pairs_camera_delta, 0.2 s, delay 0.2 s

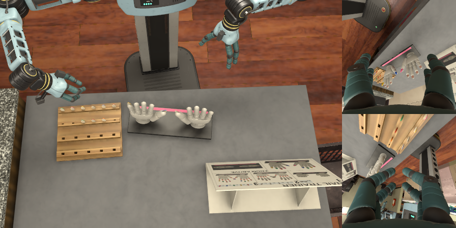R -334 -87 1336, 55 13 83, -56 -67 48, 13, tips 19 -15 131, 19 15 131, -19 15 131, -19 -15 131. L 170 -223 1337, -18 52 84, 71 66 -25, 112, tips 18 66 131, 19 -66 131, -19 -66 131, -19 66 131. Base. Camera 1445, 0 -36 -93

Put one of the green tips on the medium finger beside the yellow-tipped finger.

R: position x=-69 y=+12 z=+23 rotation rx=+19.3 ry=+12.8 rz=+19.5 grip=-1 thumb thumb_x=+0 thumb_y=+0 thumb_z=+0 index index_x=+0 index_y=+0 index_z=+0 middle middle_x=+0 middle_y=+0 middle_z=+0 ring ring_x=+0 ring_y=+0 ring_z=+0 | L: position x=+0 y=+0 z=+0 thumb thumb_x=+0 thumb_y=-1 thumb_z=+0 index index_x=+0 index_y=+0 index_z=+0 middle middle_x=+0 middle_y=+0 middle_z=+0 ring ring_x=+0 ring_y=+0 ring_z=+0 | base forward=+0 left=+0 turn_left=+0.0
